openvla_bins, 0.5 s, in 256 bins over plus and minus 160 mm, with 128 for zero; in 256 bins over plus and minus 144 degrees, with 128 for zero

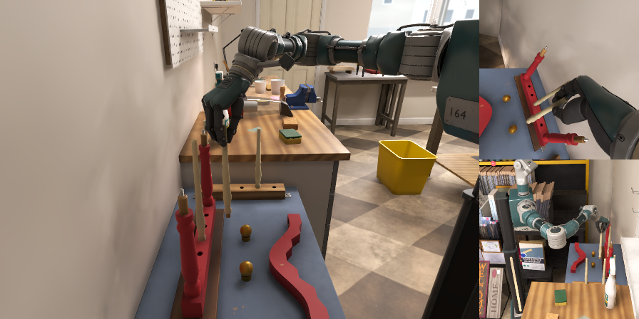R -33 -47 635, -4 92 39, -74 23 -64, 2, tips 15 37 124, 24 57 126, 6 51 124, -10 43 56, -22 41 52. Base. Camera 1295, -1 -91 -41

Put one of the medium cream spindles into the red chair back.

103 158 67 128 128 128 0 128 128 128 128 128 128 128 128 128 128 128 128 128 128 128 128 128 128
